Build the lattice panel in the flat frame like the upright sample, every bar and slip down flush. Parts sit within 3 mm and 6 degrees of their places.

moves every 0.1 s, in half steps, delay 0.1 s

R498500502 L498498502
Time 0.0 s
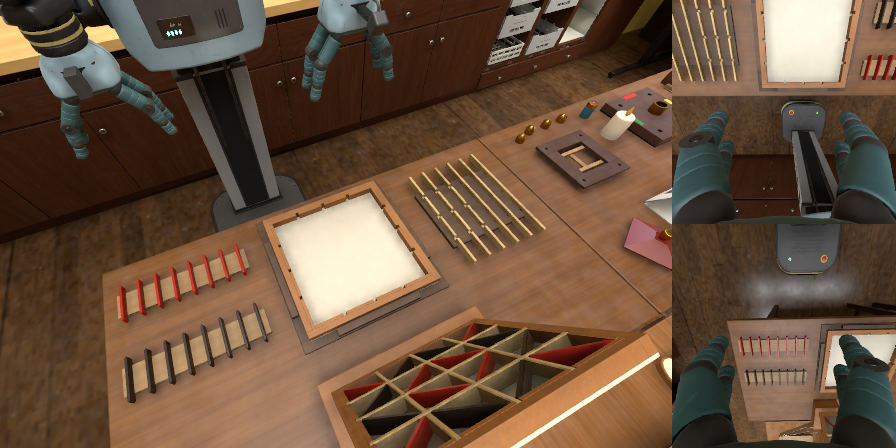C555 R417582353500600500591500540112t519434631i519566631m481566631r481434631e342526371 L506575376500600500408500460112t519566631i519434631m481434631r481566631e531533447

B502503500
B509511501
B518521501
L510504500 B526531502
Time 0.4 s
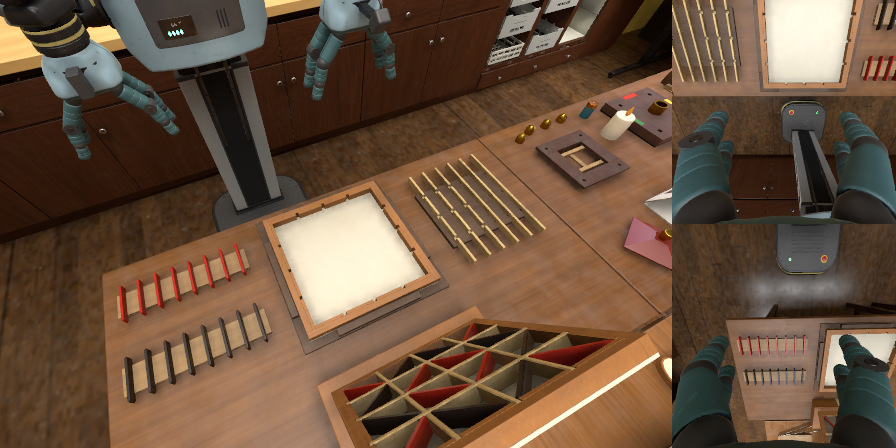C555 R419582352501600500591500540112t519434631i519566631m481566631r481434631e345526371 L507574375501600500409501460112t519566631i519434631m481434631r481566631e533533446

B532540502
B537547503
B540550503
B541550503
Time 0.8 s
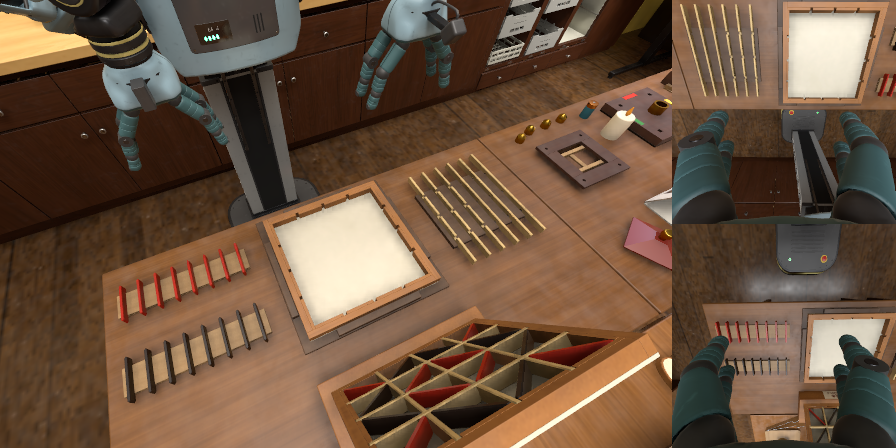C555 R443583346500600500591500541112t519434631i519566631m481566631r481434631e365526365 L531575370500600500409500459112t519566631i519434631m481434631r481566631e552533442

B539548503
R496498503 B536543502
B530536502
B523528502
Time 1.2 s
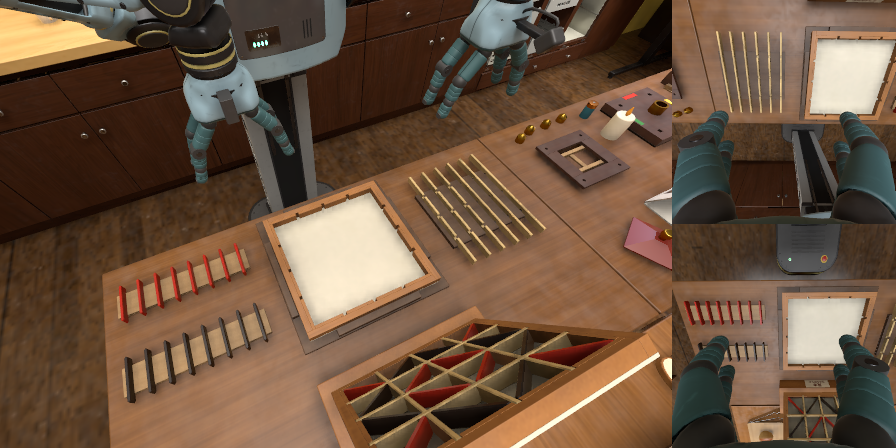C555 R468582340500600500591500542112t519434631i519566631m481566631r481434631e390526358 L556575364500600500409500458112t519566631i519434631m481434631r481566631e577533436

B514518501
hold
hold
hold
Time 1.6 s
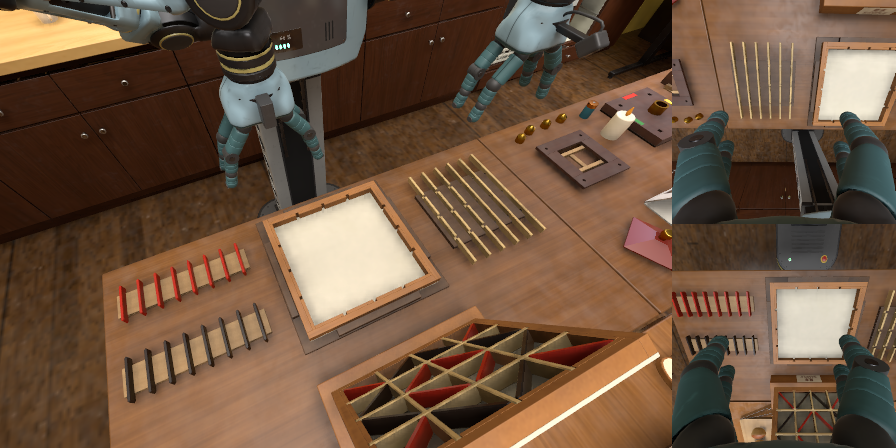C555 R476582338500600500591500542112t519434631i519566631m481566631r481434631e400526355 L564575362499600500409500458112t519566631i519434631m481434631r481566631e588533434

hold
hold
hold
hold
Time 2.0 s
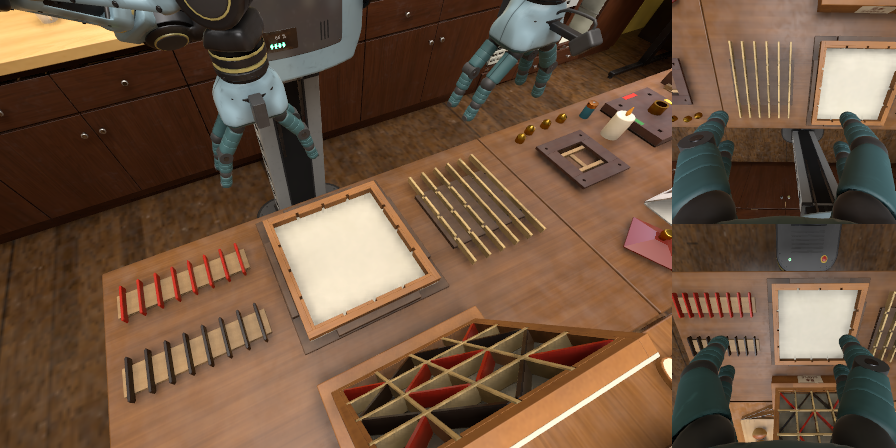C555 R475582338500600500591500542112t519434631i519566631m481566631r481434631e400526355 L563575362500600500409500458112t519566631i519434631m481434631r481566631e587533434

hold
hold
hold
hold
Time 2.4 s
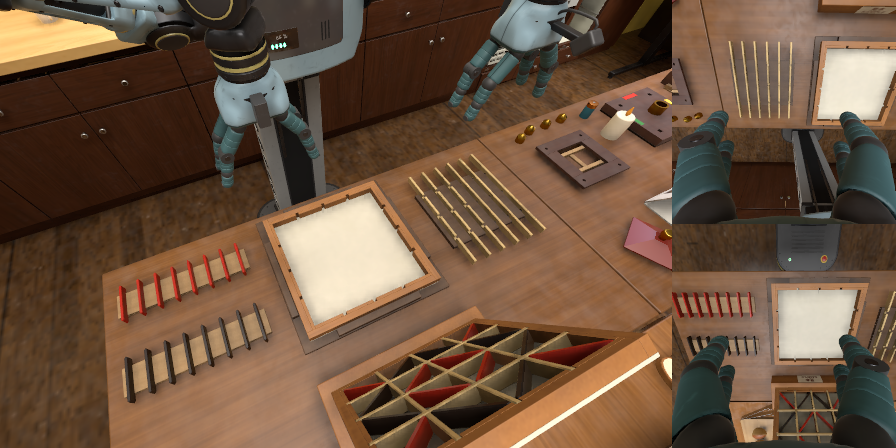C555 R475582338500600500591500542112t519434631i519566631m481566631r481434631e400526355 L563574363500600500409500458112t519566631i519434631m481434631r481566631e588533434

R498500500500498500500 L500502502t500499500i500501500m500501500r500499500
R491504495498490498500 L498510502t500488500i500512500m500512500r500488500
R480510491496480499500 L496524501
R469516483493468497500 L496538499t500489500i500511500m500511500r500489500
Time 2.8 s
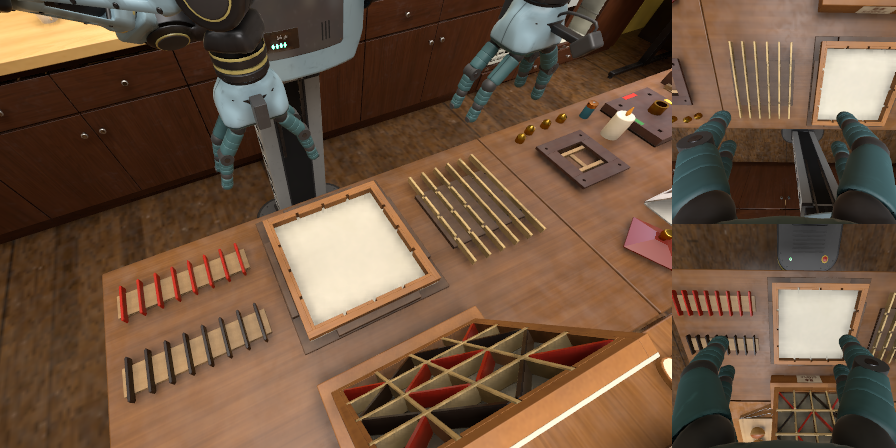C555 R475583337500600500589500545112t519434631i519566631m481566631r481434631e400527355 L563576362500600500409500458104t519559632i519440632m481440632r481561632e588533434

R462522478493460495500 L496548499t500489500i500511500m500511500r500489500
R459524474493454495500 L496552499t500489500i500511500m500511500r500489500
R457526474493452495500 L496554499t500489500i500511500m500511500r500489500
R457526474493452495500 L496554499t500489500i500511500m500511500r500489500
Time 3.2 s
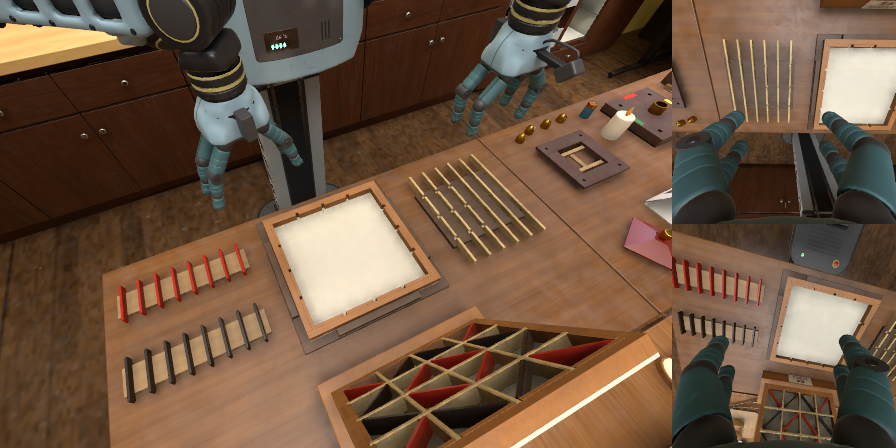C555 R469586334503600497579500562112t519434631i519566631m481566631r481434631e393531355 L563583362500600500409500458080t519547631i519451632m481451632r481549632e589536433

R457526474493454493500 L498554498t500489500i500511500m500511500r500489500
R457524474493454493500 L496554499t500489500i500511500m500511500r500489500
R457526474495454493500 L498554498t500488500i500511500m500511500r500489500
R457526474495454493500 L496554501t500488500i500512500m500512500r500488500
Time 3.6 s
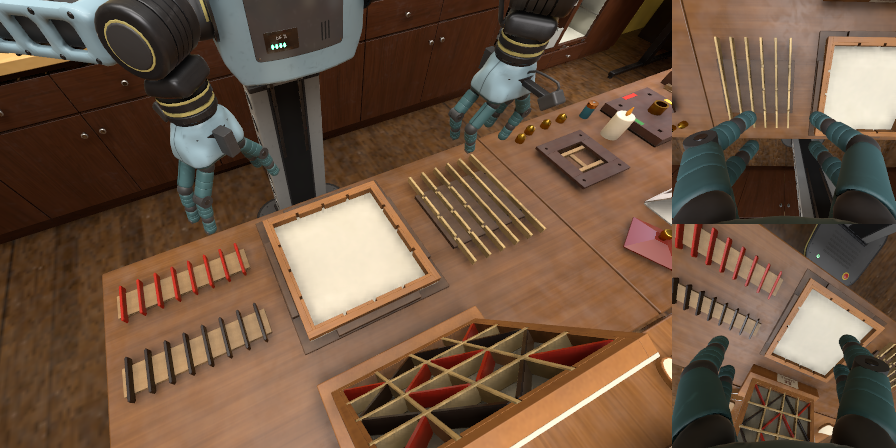C555 R461591328509599494555500583112t519434631i519566631m481566631r481434631e385539357 L562593361500600500409500458051t519533631i519465632m481465632r481535632e590539433

R457526474495454493500 L498554498t500487500i500512500m500512500r500488500e501510494
R457528474495452493500 L498554498t500489499i500513499m500513499r500487499e501512492
R457528474497452492500 L496552499t500494499i500509499m500509499r500489499
R459528472497452492500 L496552501t500496500i500506500m500506500r500494500
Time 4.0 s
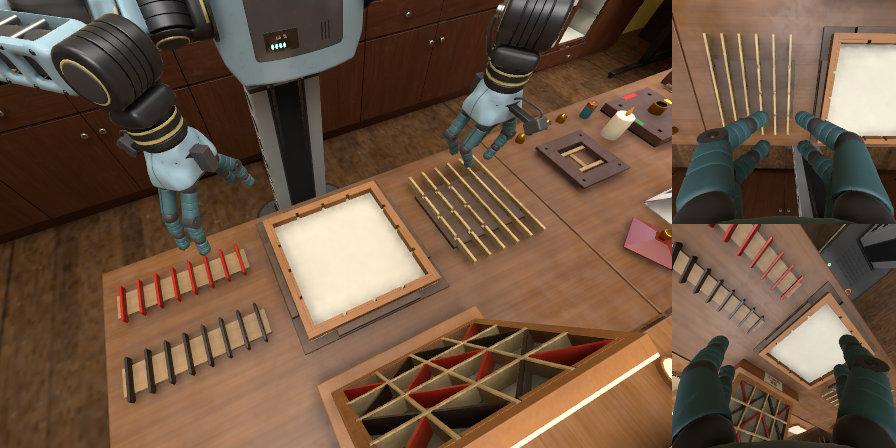C555 R454596323515599495530500595112t519434631i519566631m481566631r481434631e378546360 L562603360500600500409500458023t519518631i519478631m481478631r481522631e590541431

R459528472499454492500 L498554500t500499500i500501500m500501500r500499500
R459530472499454492500 L498554500t500492497i500511496m500511496r500490496
R457532474498454490500 L498554498t500499500i500502500m500502500r500498500
R457532474498454490500 L498554498t500493498i500512496m500512496r500488496
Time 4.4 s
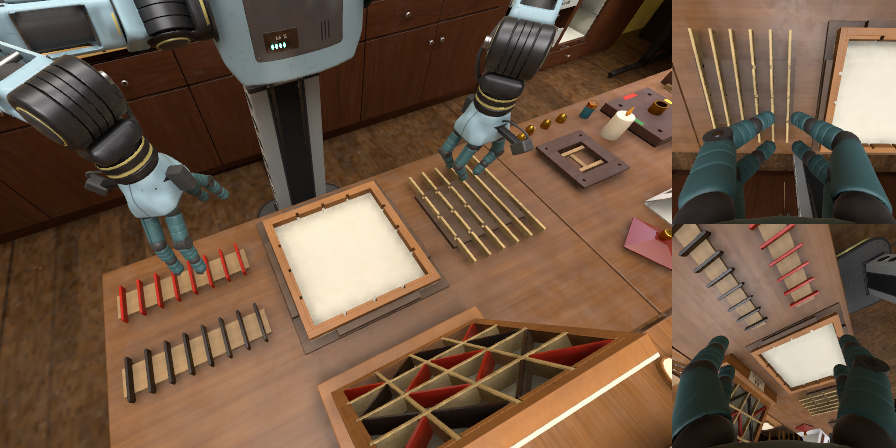C555 R447601318521598500502499600112t519434631i519566631m481566631r481434631e373551362 L561612360500600501409500458011t519513630i519485630m481485630r481515630e591545430

R457534474498454490500 L498554498t500489495i500518492m500518492r500482492
R459536472501452492500 L498554500t500503501i500498501m500498501r500503501
R461538474501454492500 L498554500
R468534477501462494500e507498493 L498554500i500490504
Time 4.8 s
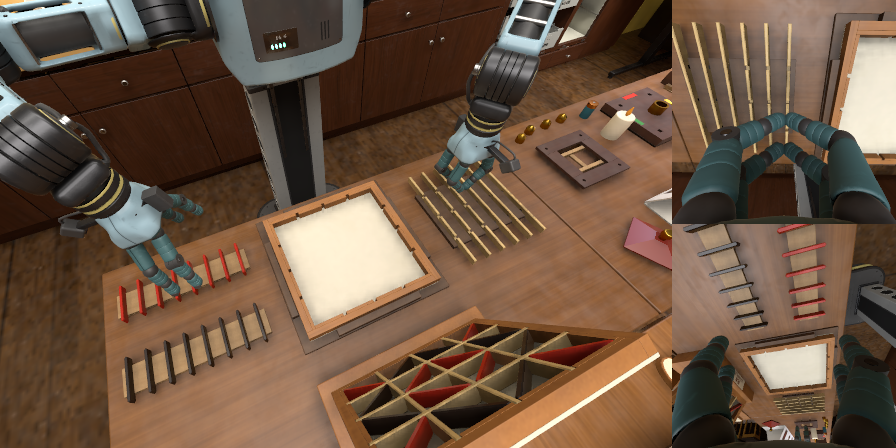C555 R441606314526596506478500598112t519434631i519566631m481566631r481434631e371555364 L561620359500600501409500458000t519508628i519494627m481493627r481506627e591548428

R475528484499472496500 L498554500m500495502r500505502
R485516492500484498500 L498554500e496516486
L498554500
L500554500
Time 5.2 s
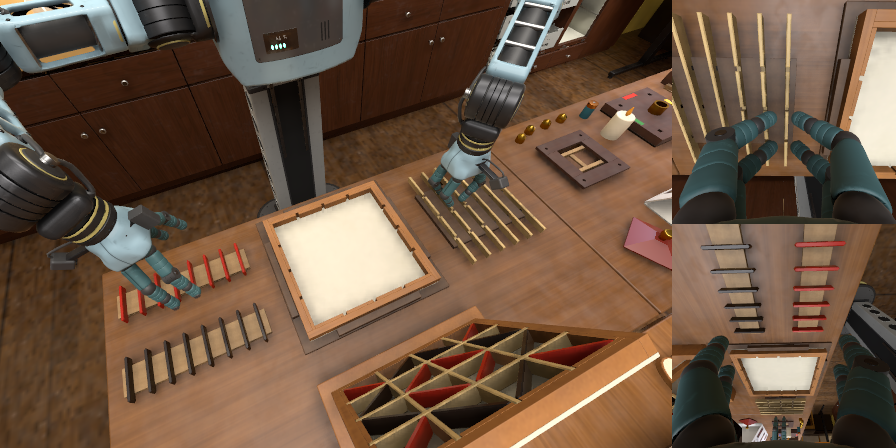C555 R436612311527595512459500591112t519434631i519566631m481566631r481434631e372555363 L560631359500600501409500458014t519515631i519485631m481485631r481515631e590552426

L498552500
L500544502
L500532502
L500520502
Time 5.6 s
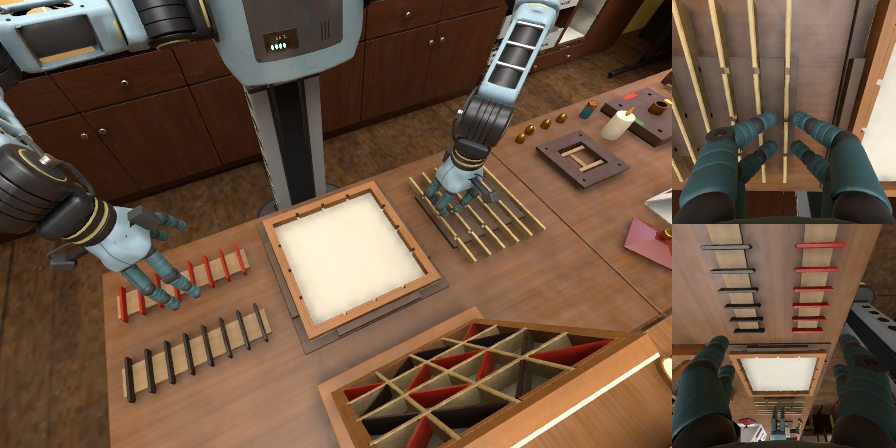C555 R436612311527595512459500591112t519434631i519566631m481566631r481434631e372555363 L560640359500600501409500458014t519515631i519485631m481485631r481516631e590555423

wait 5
R501498504 L501498504
hold
L501498504
R501498504 L501498504
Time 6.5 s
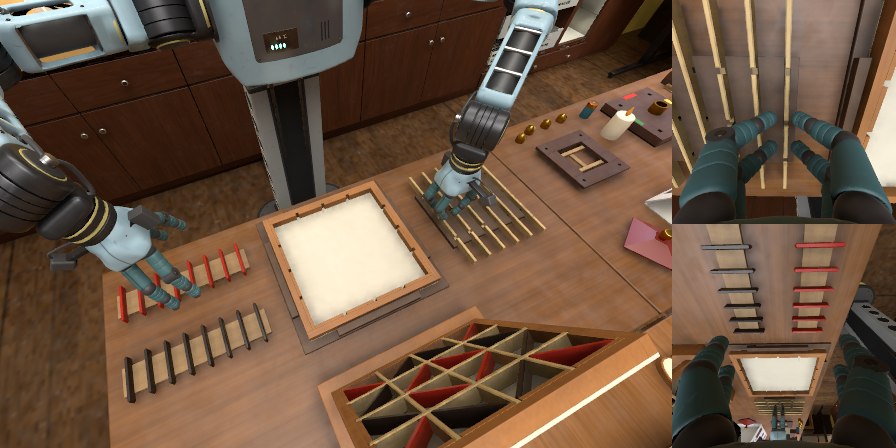C555 R436612311527595512459500591112t519434631i519566631m481566631r481434631e372555363 L560642359500600500409500458014t519515631i519485631m481485631r481516631e590557423

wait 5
L500502502
L498506502
L498510502500502500500
L498512502
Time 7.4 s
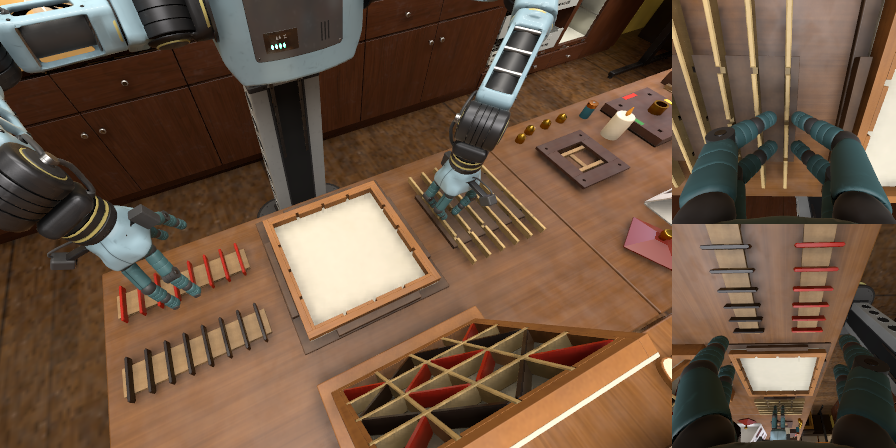C555 R436612311527595512459500591112t519434631i519566631m481566631r481434631e372556363 L560642359500600500409500458014t519515631i519485631m481485631r481516631e590557423

L498514502
L496514503
L496514503498500500500
L498512502
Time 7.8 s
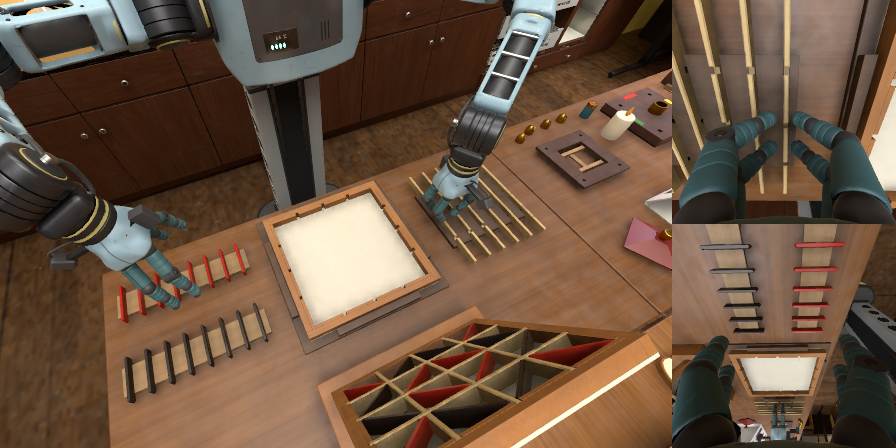C555 R436612311527595512459500591112t519434631i519566631m481566631r481434631e372556363 L560644359500600501409500459014t519515631i519485631m481485631r481516631e589558422

L500512502
L500512502
L500514502
L500514502
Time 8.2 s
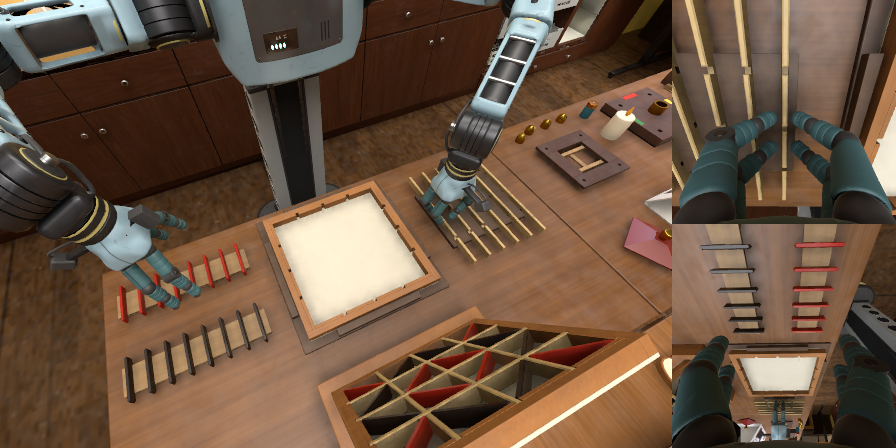C555 R436612311527595512459500591112t519434631i519566631m481566631r481434631e372556363 L559646359500600500409500459014t519515631i519485631m481485631r481516631e589559422

L500514502
L500510502
L500506502
L500500502
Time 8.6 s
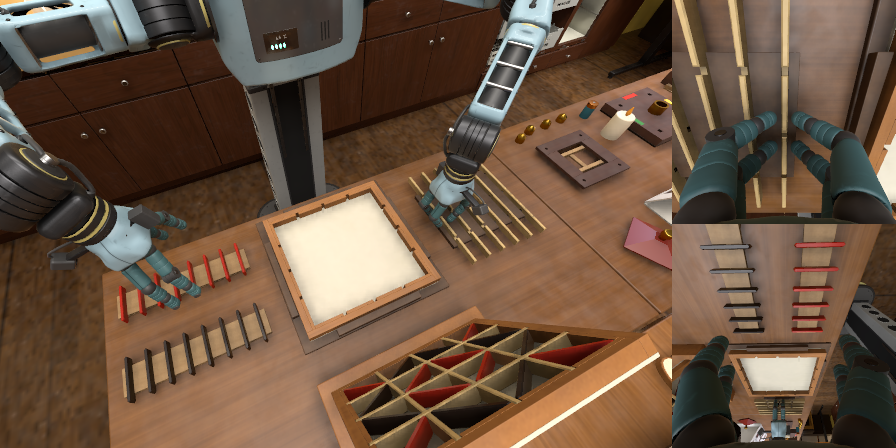C555 R436612311527595512459500591112t519434631i519566631m481566631r481434631e372555363 L559649359500600500409500459014t519515631i519485631m481485631r481516631e589560421

hold
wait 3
Lm500499500
Lt500495500i500504500m500504500r500495500
hold
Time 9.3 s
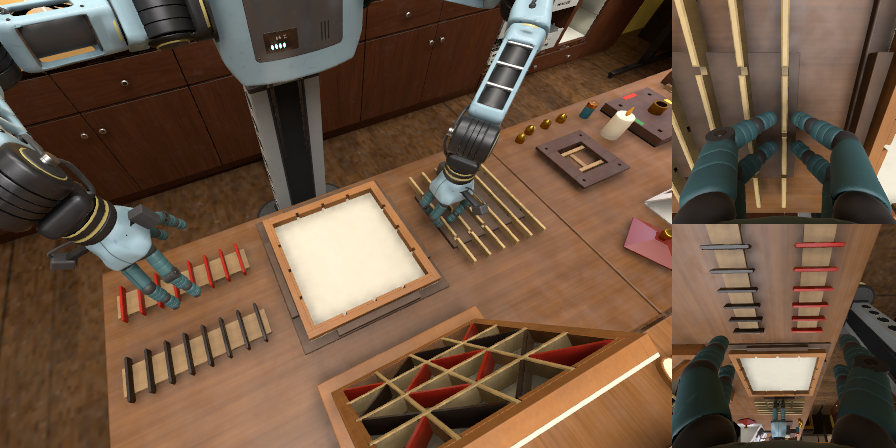C555 R436612311527595512459500591112t519434631i519566631m481566631r481434631e372555363 L559649359500600500409500459014t519515631i519485631m481485631r481516631e589560421

Lt500495500i500505500m500504500r500495500
Lt500501500i500505500m500504500r500500499
L503500504t500501500i500505500m500504500r500501500
Li500505500m500504500
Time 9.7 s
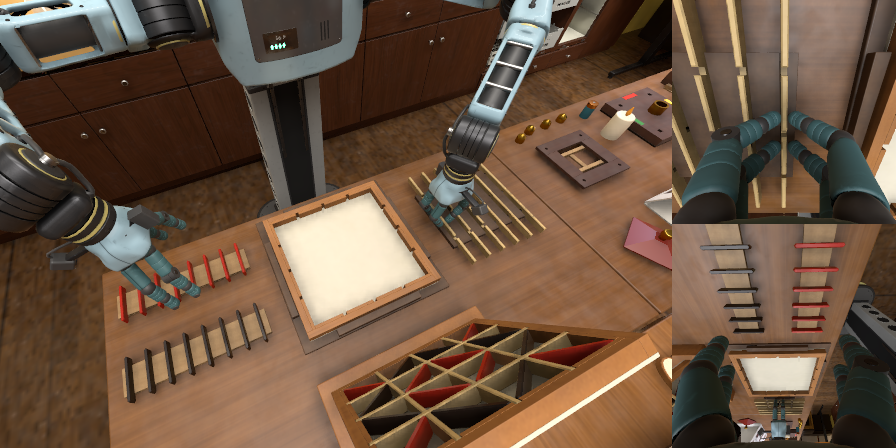C555 R436612311527595512459500591112t519434631i519566631m481566631r481434631e372555363 L559649359500600500409500459006t519512631i519490631m481489631r481512631e589560421

Li500505500m500504500
Lm500504500
Lt500493497i500508496m500507496r500491496
Lt500492497i500508496m500508496r500489496
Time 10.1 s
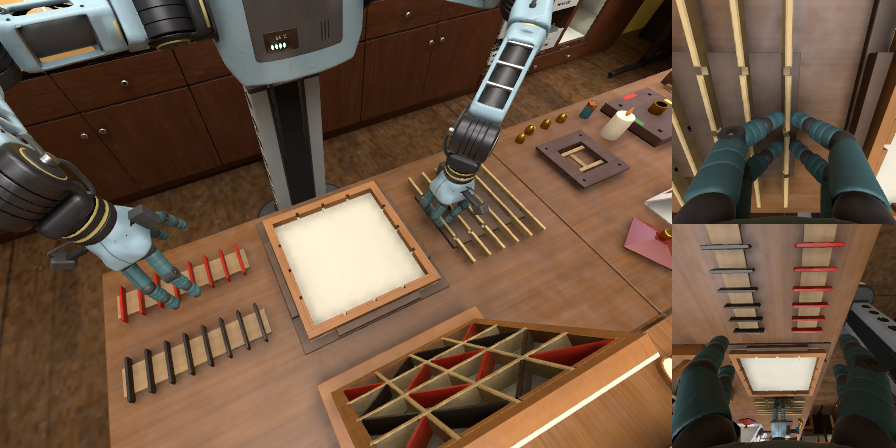C555 R436612311527595512459500591112t519434631i519566631m481566631r481434631e372555363 L560649359500600500409500459004t519514632i519493631m481493631r481514631e589560422

L500498502t500491497i500510495m500509496r500487495
L500482502t500492497i500511494m500510495
L498464500t500492497i500513493m500512494r500487495
L487444496t500491496i500515492m500514493
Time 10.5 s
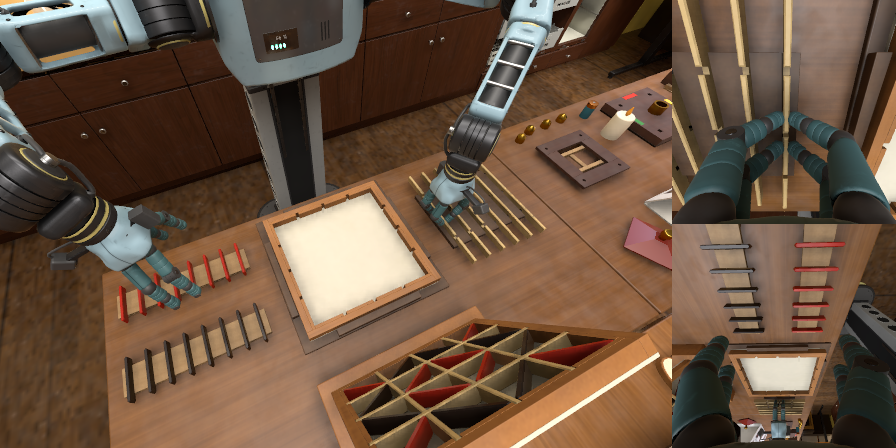C555 R436612311527595512459500591112t519434631i519566631m481566631r481434631e372556363 L560648359500600500409500459001t519511631i519493631m481493631r481511630e589560422

L470438491i500516492m500515493r500486494
L440448477t500490496m500516492r500484493
L411466464t500489495i500518490m500517491r500483492
L390484455t500488495i500519489m500518490r500482491
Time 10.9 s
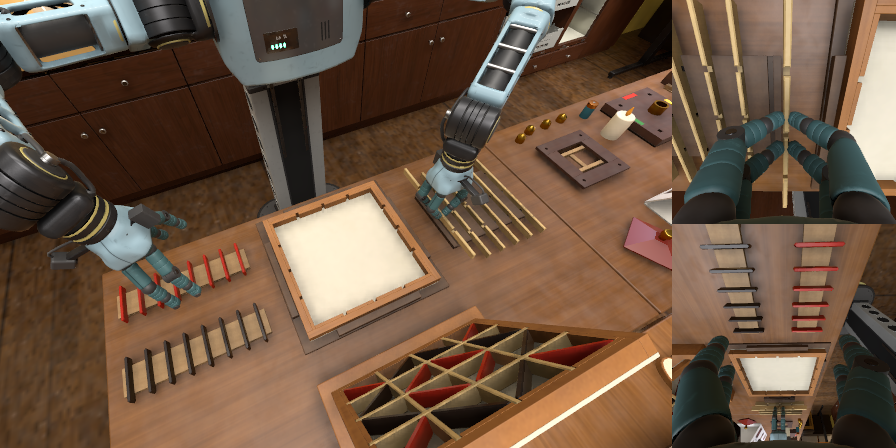C555 R436612311527595512459500591112t519434631i519566631m481566631r481434631e372556363 L553638356500600500409500459001t519511630i519494631m481494630r481511630e588556421

L381494452498500500500i500520488m500519489r500481490
L377498453t500487494i500521488m500520488r500480490e423504421
L379498452t500486493i500522487m500521487r500479489
L379498452498500498500t500485493i500523486m500522486r500478488
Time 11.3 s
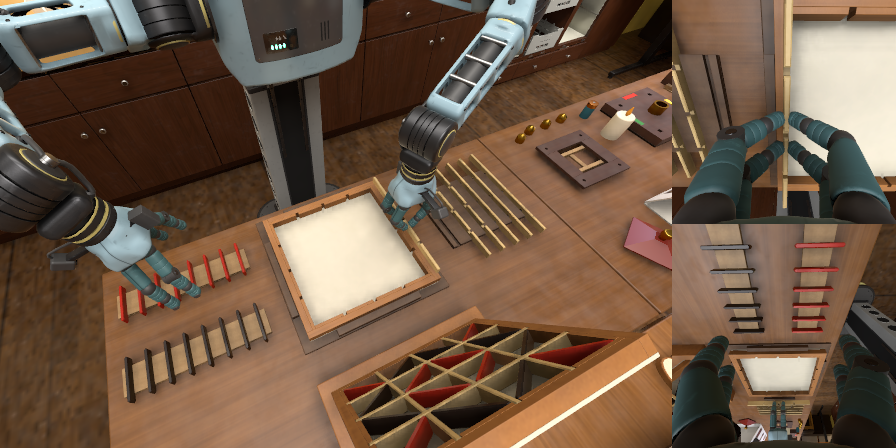C555 R436612311527595512459500591112t519434631i519566631m481566631r481434631e372556363 L536637349500600500409500459000t519511630i519494630m481494630r481511630e577556408

L379500450i500524485m500523486r500477487
L379500450t500484492i500525484m500524485r500475486
L379500450496500501500t500483492i500526483m500525484r500474486
L381500452i500527482m500526483r500473484
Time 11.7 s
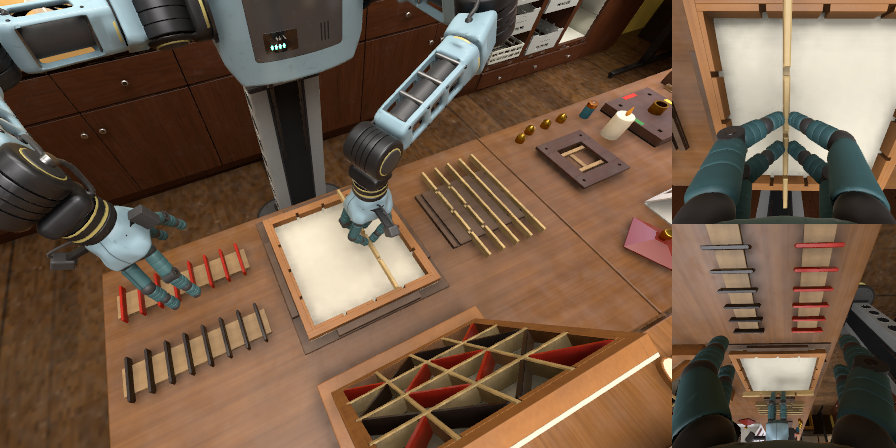C555 R436612311527595512459500591112t519434631i519566631m481566631r481434631e372556363 L512637339501600500409501459000t519510630i519494630m481494630r481510630e561558396

L385502453t500482491i500528481m500527482
L407512464t500481490i500529480m500528481r500472483
L433520474i500530479m500529480r500471482
L466518487t500480489i500531478m500530479r500470481
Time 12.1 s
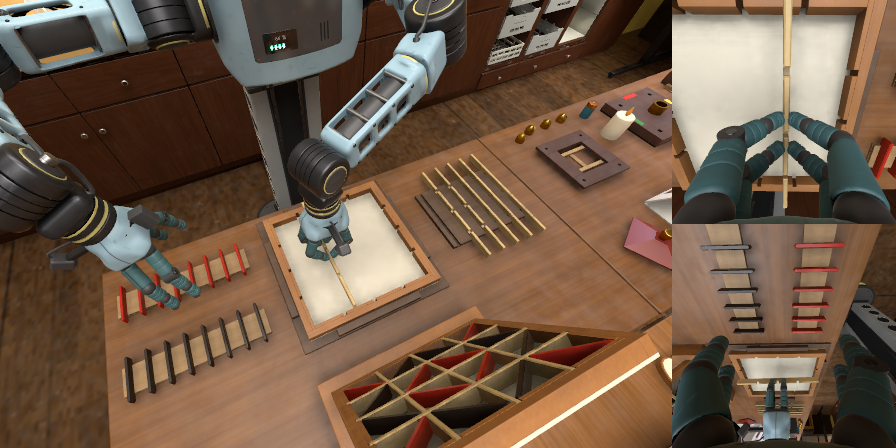C555 R436612311527595512459500591112t519434631i519566631m481566631r481434631e372556363 L495638332501600499409501459000t519510630i519494630m481494630r481510630e541563390

Lt500479489i500532477m500531478r500469480
Lt500479488i500533476m500532477r500468479
Lt500478488i500534475m500532476r500467478
L502498502498500500500i500534474m500533475r500466477
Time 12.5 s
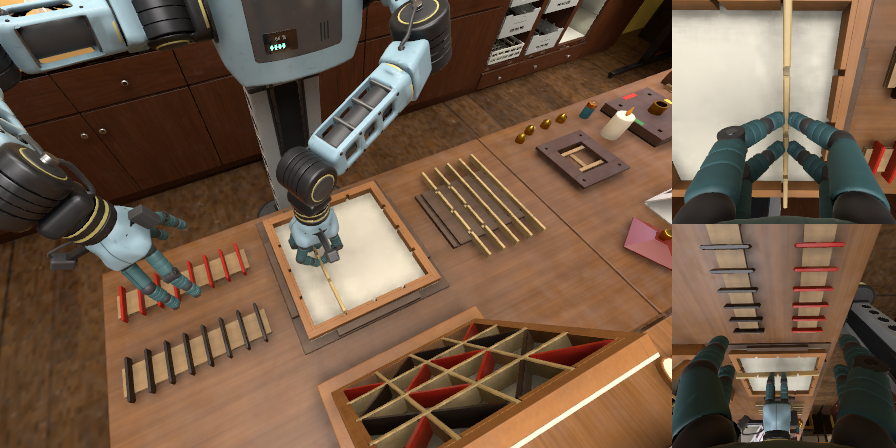C555 R436612311527595512459500591112t519434631i519566631m481566631r481434631e372556363 L490640330501600498409500459000t519510630i519494630m481495630r481510630e536566389

Lt500477487i500535473m500534474r500465476
Lt500476486i500536471m500535472r500464474
hold
Lt500475485i500537469m500536470r500463472
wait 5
L501500504
L503502506
L503504506
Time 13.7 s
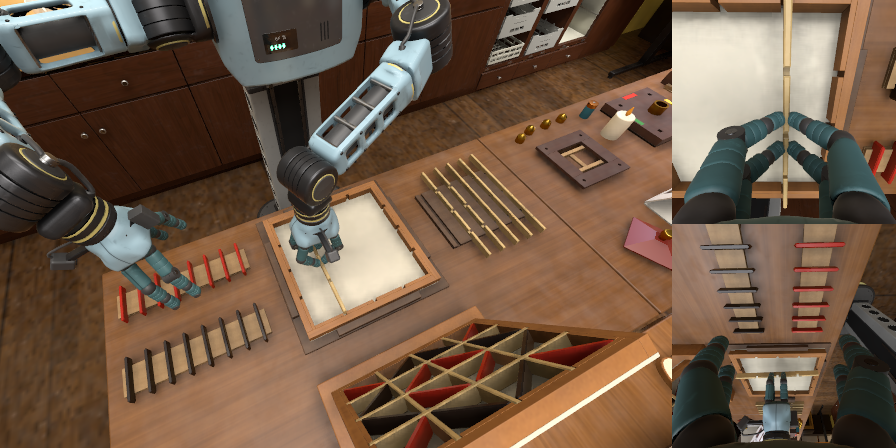C555 R436612311527595512459500591112t519434631i519566631m481566631r481434631e372556363 L490640329501600498409500459000t519510630i519495630m481495630r481510630e536565389

L503504506
L503506504
L501508504
L501510504
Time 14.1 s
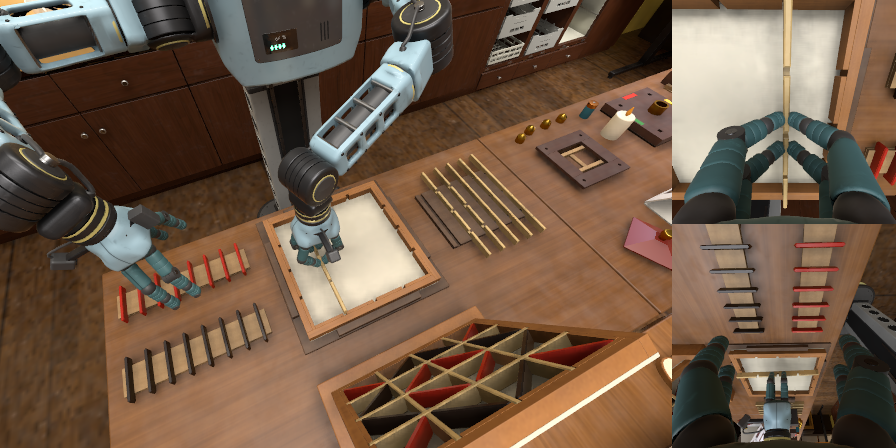C555 R436612311527595512459500591112t519434631i519566631m481566631r481434631e372556363 L491641330501600498409500459000t519510630i519495630m481495630r481510630e537566389

L499508506502500500500
L499506508
L499506506
L501506504502500502500
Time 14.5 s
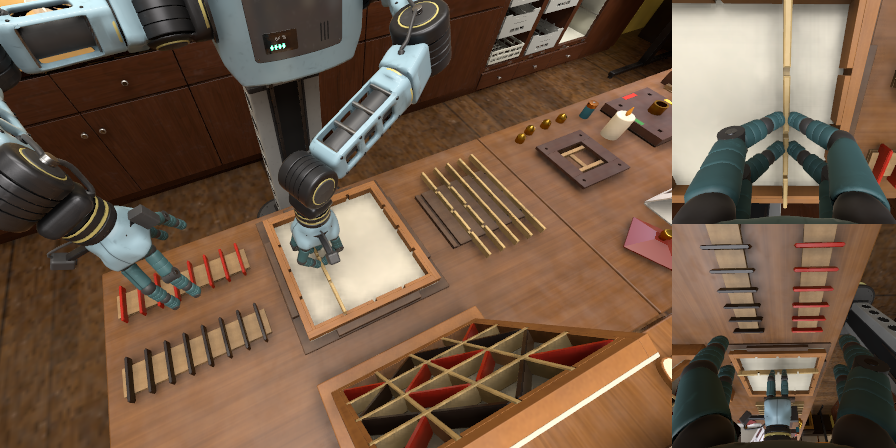C555 R436612311527595512459500591112t519434631i519566631m481566631r481434631e372556363 L490643330501600498409500459000t519510630i519495630m481495630r481510630e536567389

L502508502504500501500
L502510502
L502512502
L502512502
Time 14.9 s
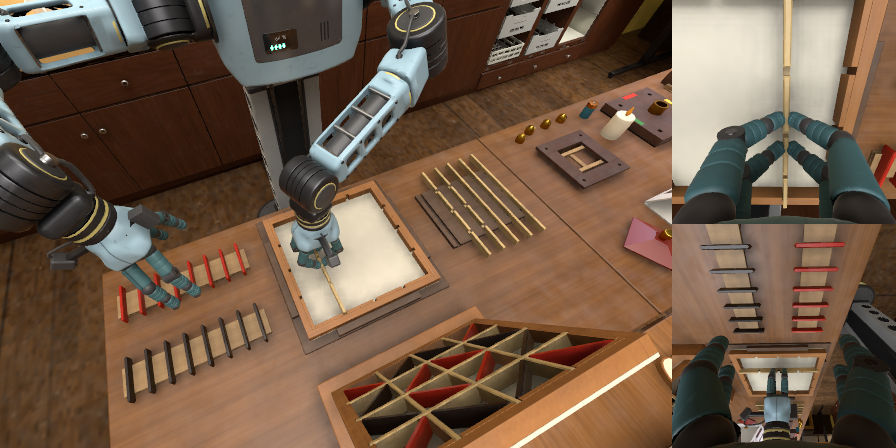C555 R436612311527595512459500591112t519434631i519566631m481566631r481434631e372556363 L490644330500600500409500459000t519510630i519495630m481495630r481510630e535568389

L501512504
L501512504
L501510504
hold
